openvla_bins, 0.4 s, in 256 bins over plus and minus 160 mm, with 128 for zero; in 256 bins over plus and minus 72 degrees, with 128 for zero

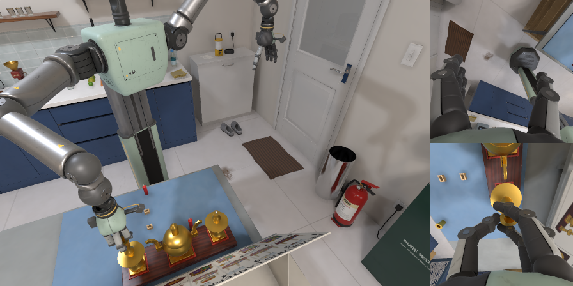R -297 302 718, 4 78 63, 38 57 -73, 26, tips 0 -9 142, 23 -5 145, 0 35 147, -23 -3 144. L 240 -398 1099, 3 78 63, -68 48 -56, 126, tips 0 76 145, 23 -74 147, 0 -74 147, -23 -74 147. Base. Camera 906, -3 -78 -63

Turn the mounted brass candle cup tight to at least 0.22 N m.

128 128 128 128 128 128 58 128 125 128 128 129 128 128 131 127 128 131 128 128 128 128 128 128 128 255 128 128 128 128 128 128 128 128 128 128 128 128 128 128 128
